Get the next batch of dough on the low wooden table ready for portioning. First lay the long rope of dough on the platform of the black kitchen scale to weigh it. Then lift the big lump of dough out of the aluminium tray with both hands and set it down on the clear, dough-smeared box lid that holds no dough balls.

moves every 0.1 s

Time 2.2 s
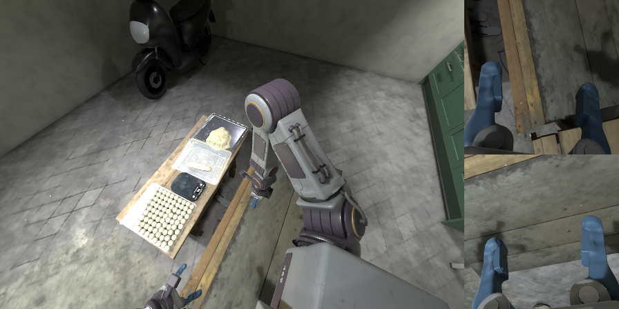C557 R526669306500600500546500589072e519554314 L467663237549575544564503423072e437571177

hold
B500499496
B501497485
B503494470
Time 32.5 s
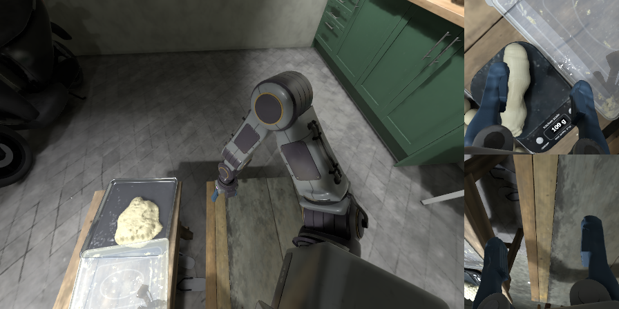C557 R489657302483597481594521527072e521546308 L398661192467588534577504564060e448589129

R452490495488539505500 L494487547503497502500
R446489495488539504500 L493486553503497502505
R442488495488539505500 L492485558503498502500e479498539
R441488495488540505500 L493485559503498502500
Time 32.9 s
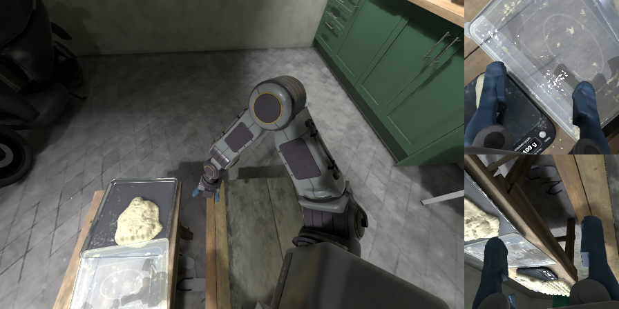C557 R471653300470593479594526479072e520549311 L396657210464586536575503566065e442587140

R440488495488540505500 L493484559504498502500
R441488495488540505500 L493485559503497502500
R440488496488540505500 L492484559503497502500
R441488496488540506500 L493484559503497502504
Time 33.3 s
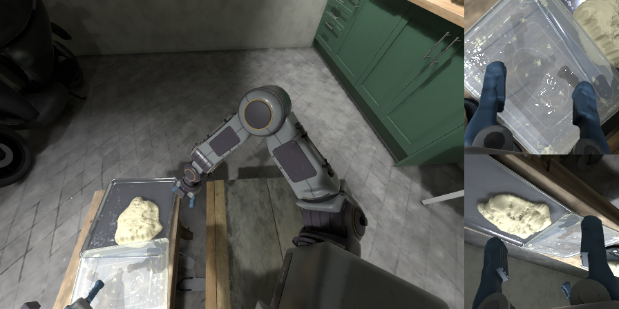C557 R451649298456588484572524435072e515553310 L393652230462584538573502569065e436586156

R441488497488540506500 L493484559504498502500
R441488496488539505500 L493485559504498502504
R441488496488539505500 L493485559503497502500
R441488496488539505500 L493484559503497502500
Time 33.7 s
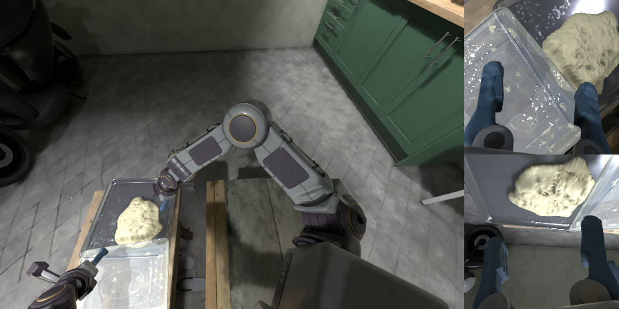C557 R430645297446584494534515407072e507558307 L391647251459582540571501571070e435585175

R443488497489539505500 L493484558503497502500
R445489497489538505500 L493485555503498503500
R452491497491533504500 L494487548503498503500
R462493497493527504500 L495489539
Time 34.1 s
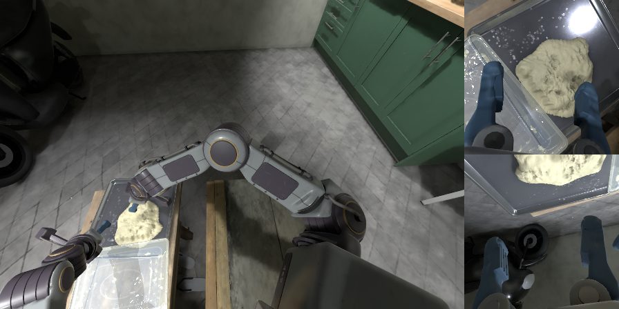C557 R412641296443582507492503400072e497566298 L389642269456580541569500573070e440585194

R477496498496517503500 L497493525
R489498499 L498496512501499501500
R497500500500503501500 L499499503
hold
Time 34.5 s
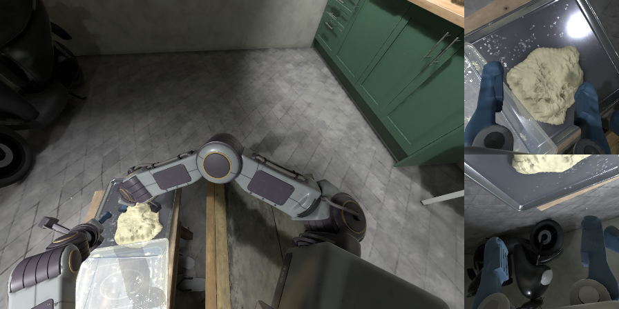C557 R408640296442581511481499402072e494569293 L389640274455579542568500573070e444585202

hold
hold
R500502500 L500502500
R500507500e499506499 L500507500e500508500
R500514500e500513499 L500514500e500515500
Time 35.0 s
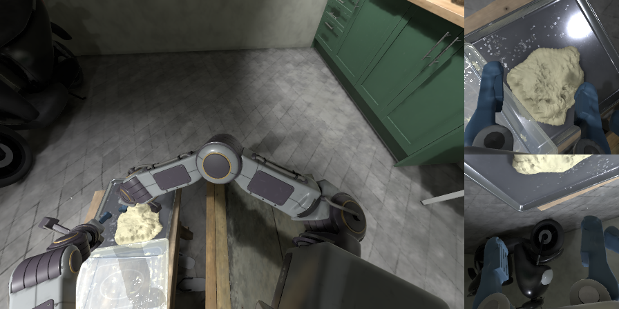C557 R408641296442581511481500402072e494570293 L388641273455579542568500573070e443585202

R500522500e500522499 L500522500e500523500
R500528500e500528500 L500529500e500528500
R500533500e499531500 L500533500e500531500
R500531500e499530500 L500531500e500530500
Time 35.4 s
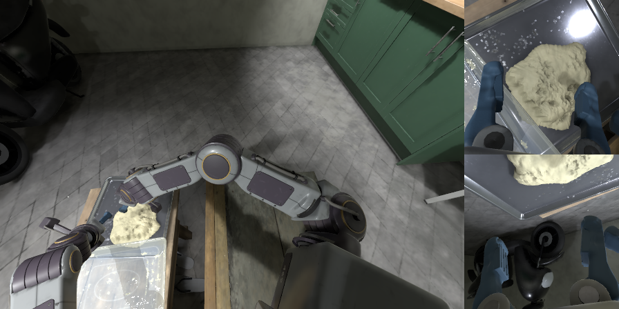C557 R408642296442581511481500402072e494570293 L388642273455579542568500573070e443586202

R500530500e499529500 L500529500e500529499
R500527500e500527500 L500527500e500527499
R500527500e500527500 L500527499e500527499
R500527500e500527500 L500527500e500527500
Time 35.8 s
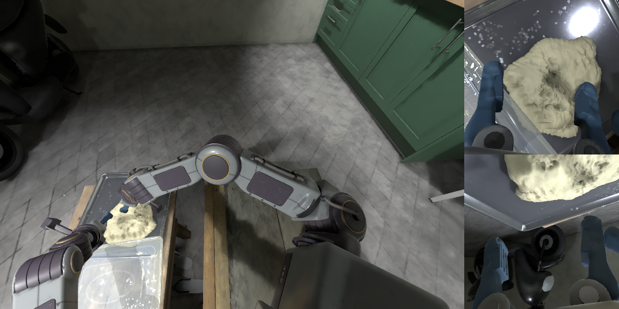C557 R408642296442581511481500402072e493570293 L388642273455579542568500573070e443586202

R500527500e500527500 L500527500e500527500
R500527500e500527500 L500527500e500527500
R500527500e500527500 L500527500e500527500
R500524500e500526500 L500524500e500526500
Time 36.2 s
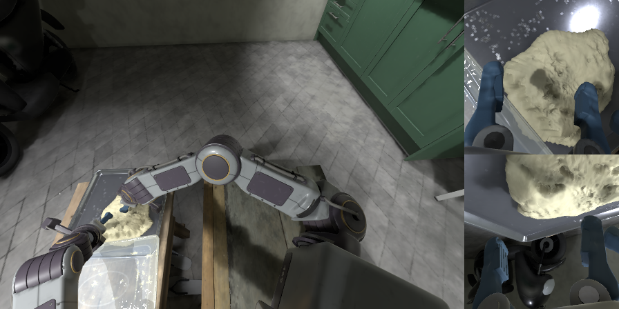C557 R408642296442581511481500402072e493570293 L388642273455579542568500573070e443586202

R500519500e501522500 L500519500e500522500
R500511500 L500511500
hold
hold
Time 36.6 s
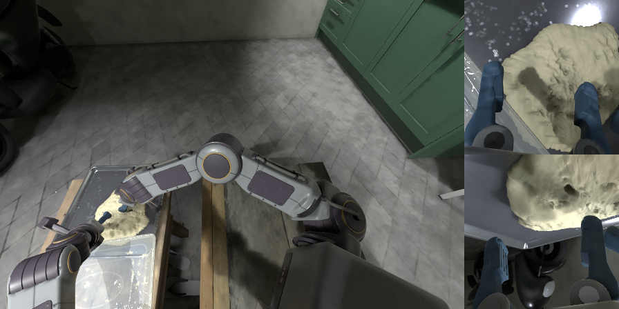C557 R408641296442581511481500402072e494569293 L388640273455579542568500573070e443585202

hold
R494508500 L496509504
R488515501 L492519507499500499500
R485521501 L490524509
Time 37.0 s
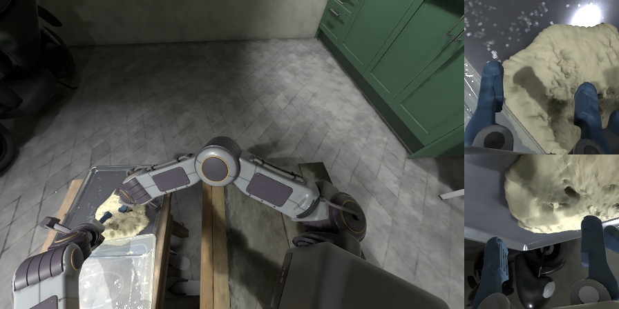C557 R407642296442581511481500402072e492572292 L388642274455579542568500573070e445587205

R488523502 L492522508
R493524501 L495520507
R498525500500500500500 L498522504
R499525499 L499525501499501500500
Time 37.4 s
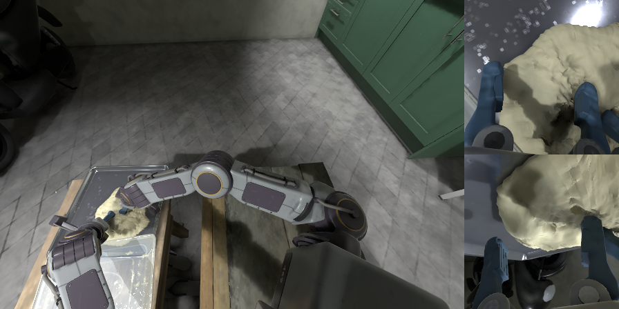C557 R403650297442581511481500402072e490580289 L385650276456579542568499573070e454595215

R500525500 L501526500
R502524500501500499460 L503525499499500500490
R504519499501500499460 L505521499499500500490
R503500499500500500460 L504500499500500500490
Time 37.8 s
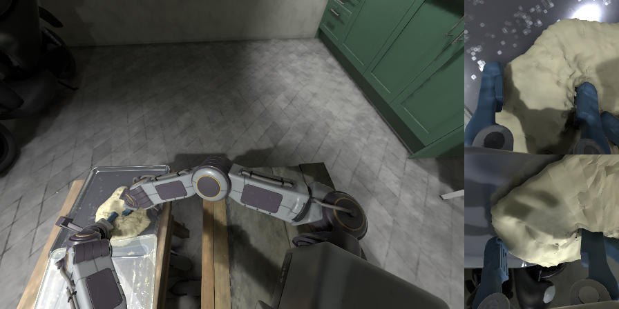C557 R402655297441580510481498402072e490584289 L384654277456579543569499573070e455599215

R504497499501500499460 L504498498499500499490
R504499500501500499460 L504499497499500500490
R502503500502500499460 L503504497498500500490
R502504501502500499460 L502505498499499500490
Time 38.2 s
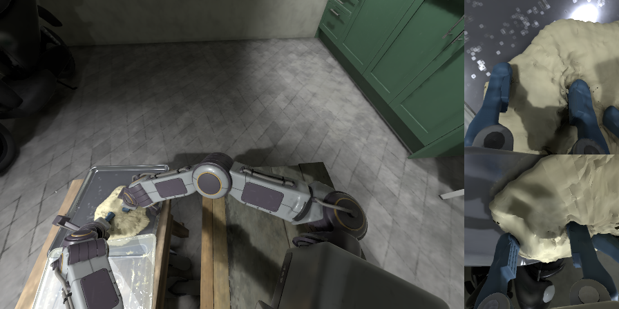C557 R402653296441580508482497402045e490583290 L384652277457579544569498572054e454598215

R502505501502501499490 L502506498498499500490
R504509502503501498490 L504510496497499500490
R505512503504501497490 L506515494496498500490e498499498
R505513503504500497490 L506516494497498500490e496497495
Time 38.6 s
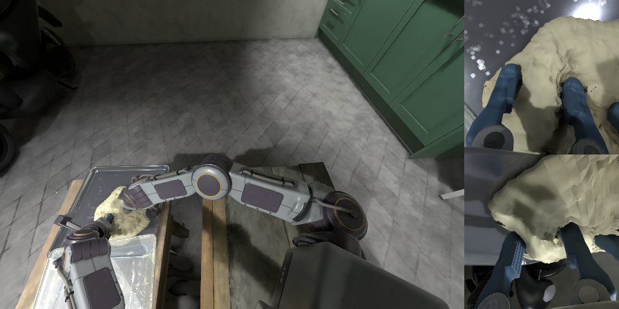C557 R402654296441580510481499402035e490583289 L385653277456579542569499573040e454598215

R504511501503500498490 L506514494497499500490e496497496
R504510499502500498490 L506513495498499500490e498500498
R504510499502501498490 L507512496498499499490e500502499
R503509498502501498490 L507512496498499499490
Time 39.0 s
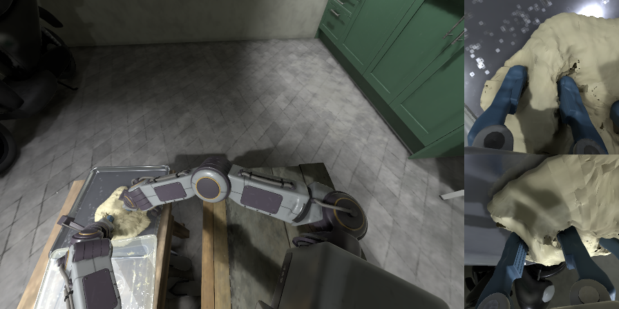C557 R402655296442580511481500402028e490584288 L385654277455579541568500573029e453596214

R503509497501501498490 L507512496498500499490
R502509496501500498490 L508512497498500499490
R502509495501500498490 L508511498498500499490
R502509495501500499490 L508511497498500499490
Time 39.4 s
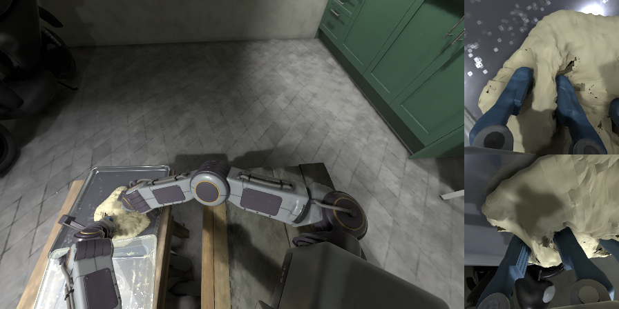C557 R401655295442581512481501402017e489585286 L385654278455579541568501573018e453595214

R503508497501500499492 L507511497499500498491
R503508498500500499490 L507511497499500498492
R504508498500500499490 L507511496499500498494
R504508498500500499492 L506510496499500499495
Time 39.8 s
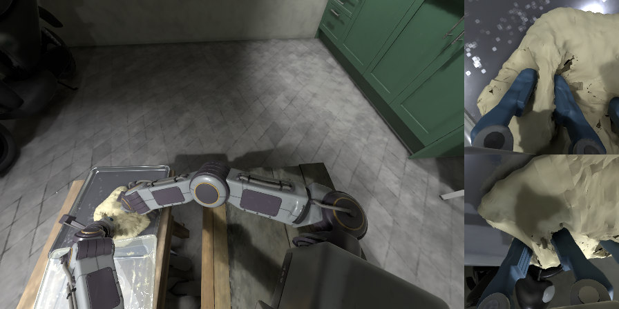C557 R401655295442581512481501402015e489585286 L385654278455579541568501573010e454596214

R504508498500500499493 L506510496499500499495
R504508498500500498492
R504508498501500498494
R504508498501500499495
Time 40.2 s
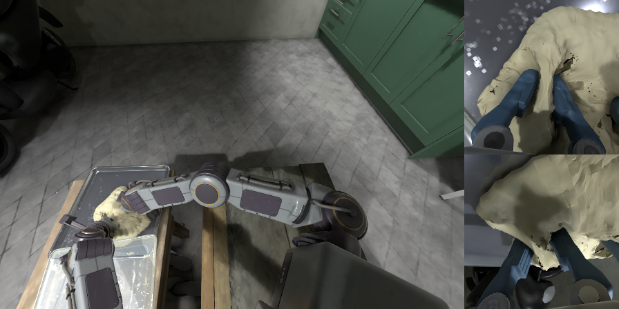C557 R401655295442581512481501402011e489586286 L385655278455579541568501573006e453596214

R504508498501500499495
R505507499500500499500
R505507499
hold
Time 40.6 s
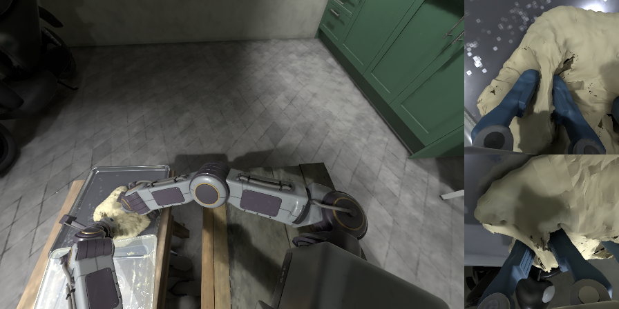C557 R401655295442581512481501402007e489585286 L385655278455579541568501573005e453596214

L507509498
R508502504 L510504503
R512496510 L514498508
R515487514 L517489513
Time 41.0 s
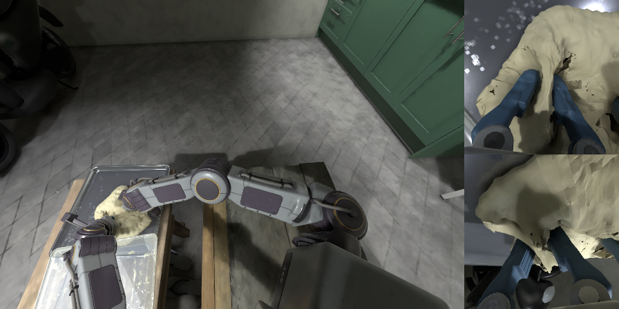C557 R403654296442581512481501402007e490584288 L387654279455580540568501574005e455596215

R515478517 L517481516
R510466513 L512469514e506484508
R502456507 L503458507500500500490
R496449500 L497449500
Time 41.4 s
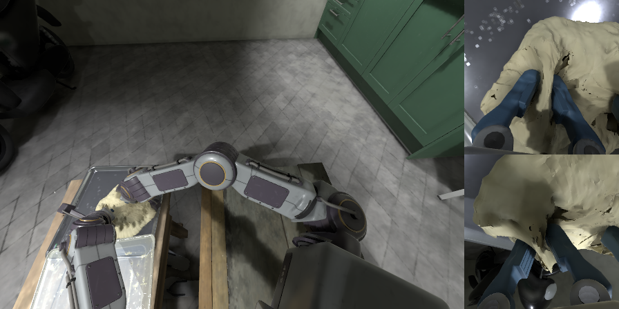C557 R405643300443581513481502402006e491575292 L390644283455580540568501574005e455591217

R495447494 L495446494
R496452484500498501500 L497451484500498499500
R497459473500497501500 L500459472500496499500
R496473458500495501500 L501472457500495499500
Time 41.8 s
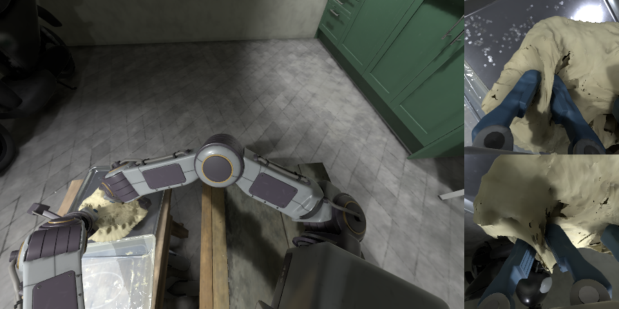C557 R405628294442581511483502401006e493566290 L390629277455580538565501576003e451577211

R494486447500493502500 L501482445500494500500
R494496441500492502490 L501492438500494500500
R495501441500492503500 L503496437500493499500
R496503442500492503500e493505480 L503500439500493499500
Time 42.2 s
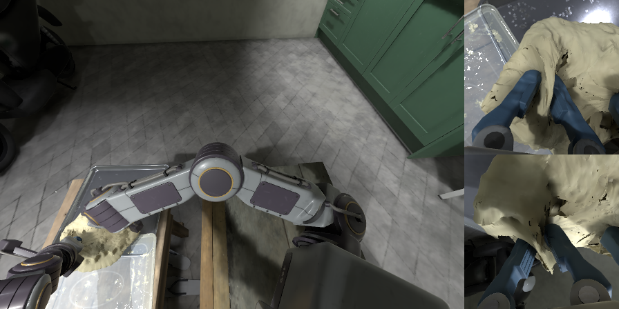C557 R403626277440580507490502400006e492563283 L390626259452580535560501580003e441567189

R496504442500492503500e492509480 L502502439500492499500
R496506442500492503500e490513478 L501504438500493499500
R495507442500493503500e491515475 L501505438500493499500
R496508444500493503500e491517474 L502506441500493499500
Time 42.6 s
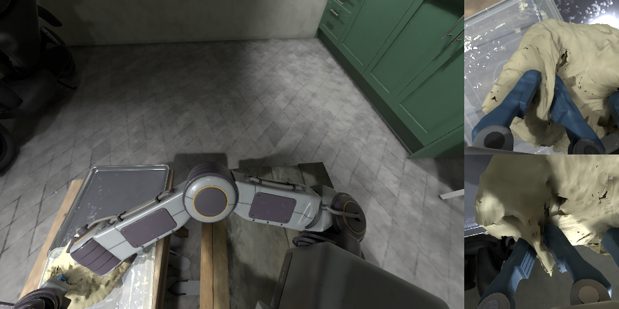C557 R402628257437578502499502400003e490567275 L391627238449581531553501585003e438566170

R496507449500493502500e493518475 L502506446500493499500
R497506458500494502500 L501505455500494499500
R497505467499495502500 L500503464500496499500
R498503480 L500502478
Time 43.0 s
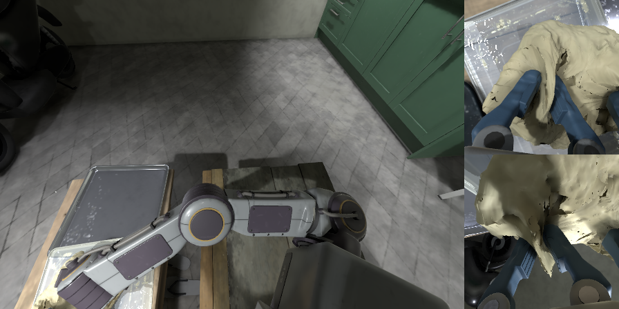C557 R401631241436576497507501400003e487573267 L391630220448581527547501588003e439567156

L500500489500499500500
hold
R499499500
R499499500
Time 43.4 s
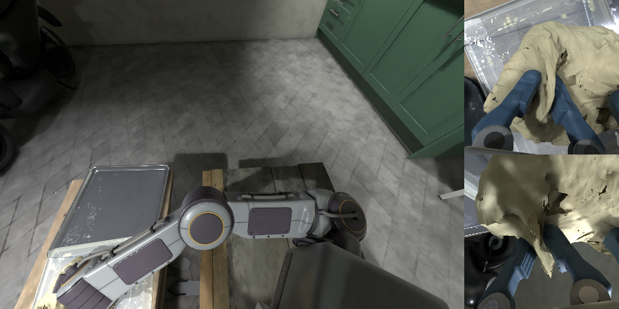C557 R401631239435576496507501400003e487573266 L392630219448581526546501589003e440567153

hold
hold
hold
L498498501
hold
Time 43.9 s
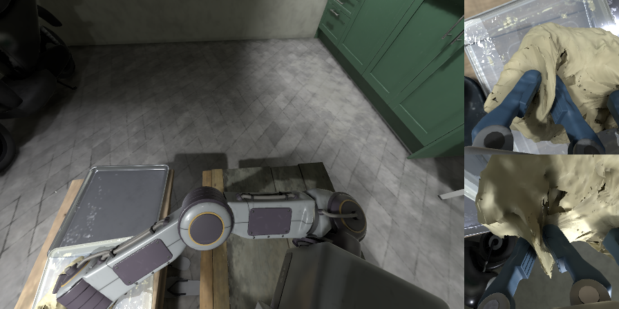C557 R401631239435576496507501400003e487573266 L392630219448581526546501589003e440567153

hold
hold
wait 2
R499510500 L499511500
R499522500 L499524499
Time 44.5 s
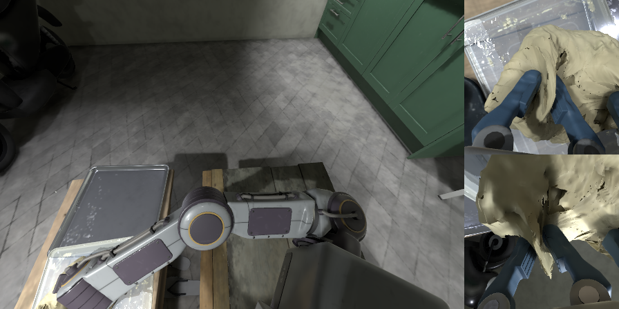C557 R401632239435576496507501400003e487574266 L391631219448581526546501589003e440567154

R500532500e495524502 L500535499
R500534501e495528503 L500538499
R501535501e496528503 L501538499
R500533501e497527501 L501536500
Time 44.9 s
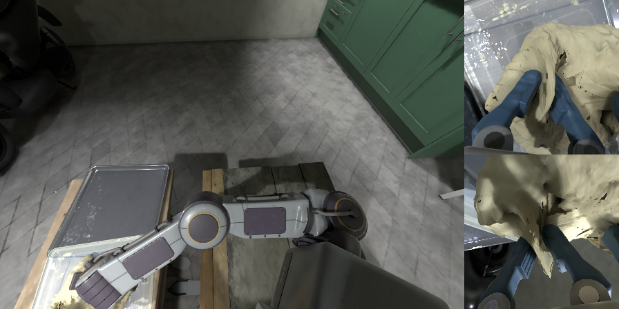C557 R401643239435576496507501400002e486582267 L391642218448581526546501589002e438573155

R500528501e498524499 L500530500
R500522500e499521499 L500524500
R502515500 L502515500
L503510499
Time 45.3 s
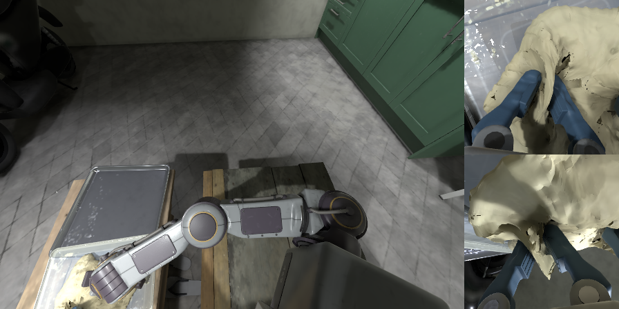C557 R400650239434575496507501400003e486589267 L391651218447581527546501589002e437577155

hold
hold
hold
hold
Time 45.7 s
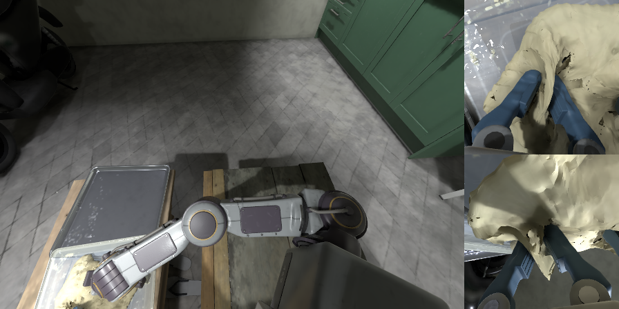C557 R400651240434575496507501400002e486589268 L391651218447580527546501589002e437578155

R503507499501500499540 L503506500499500499540
R503506500501500499540 L503506500499500499540
R503505499500500499540 L504505500499500499540
R503503499500500499538 L504503500499500499538
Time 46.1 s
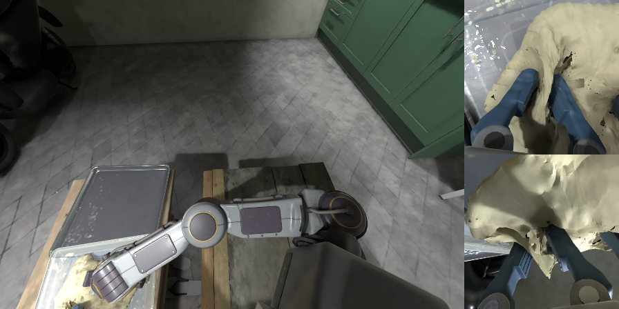C557 R400651240434575497507502400011e486589267 L391651218447581526546501589011e437578156

R503502499 L503501500
R503499499500500499533 L503498500500500499533
R505492497 L505491499
R508483497500500499524 L509483498500500499524
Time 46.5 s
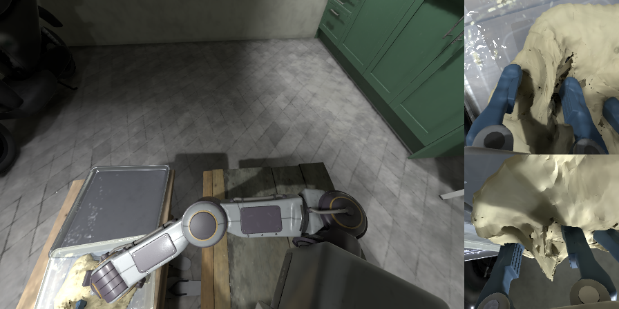C557 R401650240435576497507502400043e486588267 L391650218447581526546501589043e438577155

R513469499 L514470497
R518458500500500500507 L516460494500500500505
R524451501 L522452489
R531451501 L528452485
